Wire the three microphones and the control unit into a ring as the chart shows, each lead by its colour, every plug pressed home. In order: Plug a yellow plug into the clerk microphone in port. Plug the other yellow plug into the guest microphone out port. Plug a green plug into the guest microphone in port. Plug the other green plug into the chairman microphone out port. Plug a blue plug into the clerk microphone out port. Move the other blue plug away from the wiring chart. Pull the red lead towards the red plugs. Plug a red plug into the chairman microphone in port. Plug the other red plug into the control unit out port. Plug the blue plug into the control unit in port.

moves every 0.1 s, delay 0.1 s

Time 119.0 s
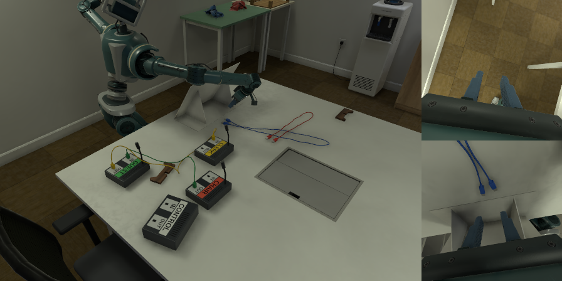C536 R528715621453582531443499418035e483648581 L373637823526591534580500440035e302621768

R503541494503486502500
R501527497
R501511499
hold
hold
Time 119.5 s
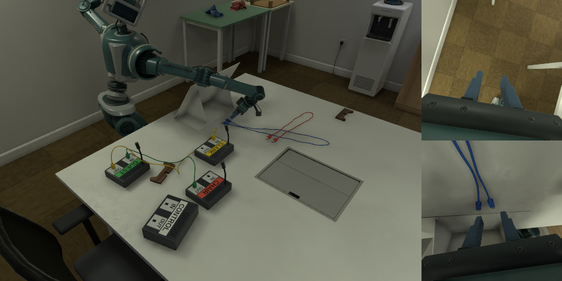C536 R529729619445580525459500409035e490657595 L373637823526591534580500440035e302621768

hold
hold
R500499499
R499499498
hold
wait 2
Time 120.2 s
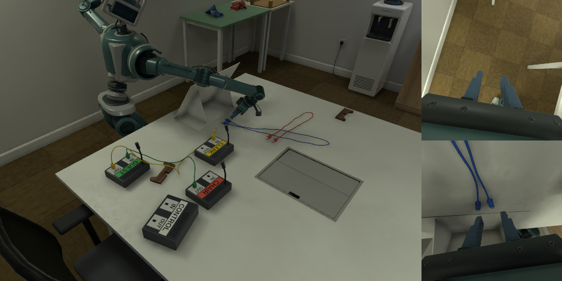C536 R529729618445580525458500409035e490657594 L373637823526591534580500440035e302621768

R493512505
R486524509500499500496
R483528509
R486524507500500500492
R489518505
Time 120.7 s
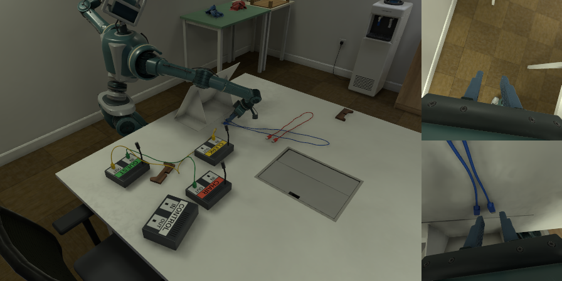C536 R524738621445580525459500409027e489659592 L373637823526591534580500440035e302621768

R492513504
R496507502
R499503500
hold
R500500500500500500491
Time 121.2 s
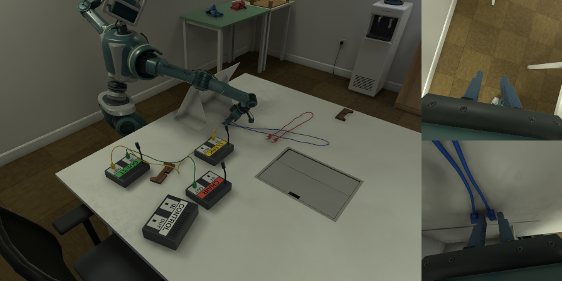C536 R521742623445580525459500409023e488660591 L373637823526591534580500440035e302621768

hold
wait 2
R500501500
R500502500
R500504500
R500507500
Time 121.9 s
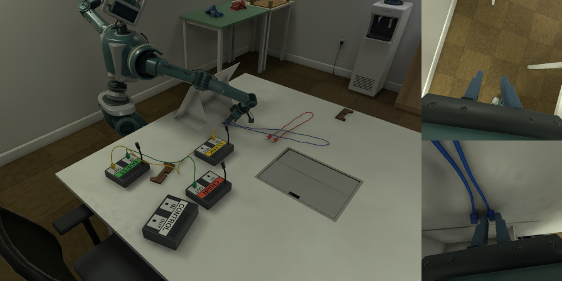C536 R521742623445580525459500409015e488660591 L373637823526591534580500440035e302621768

R500509500
hold
R500504500
hold
hold
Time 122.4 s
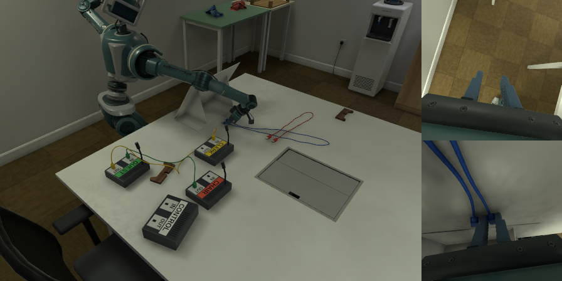C536 R521744623445580525459500409015e489662593 L373637823526591534580500440035e302621768

R500506500
R500507500
R500508500
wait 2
R500505500500500499493
R500503500
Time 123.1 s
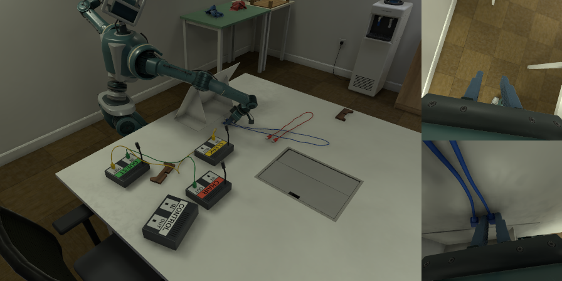C536 R521744623445579525459500409015e489662593 L372638823526591534580500440035e302621768

R500502500
hold
R500502501
hold
R500502501500500500500
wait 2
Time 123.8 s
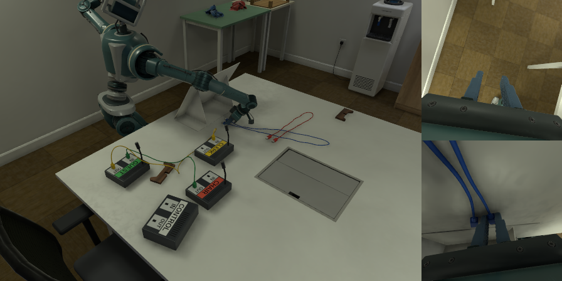C536 R521744622445580525459500409014e489662592 L373637823526591534580500440035e302621768

R500483501
R500461500
R499443499
R498436499
R499433499
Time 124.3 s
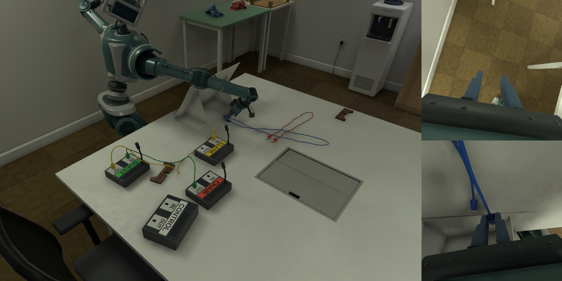C536 R521731623446580525459500409014e486655586 L373637823526591534580500440035e302621768

R499436499
R499459499
R500484500
hold
hold
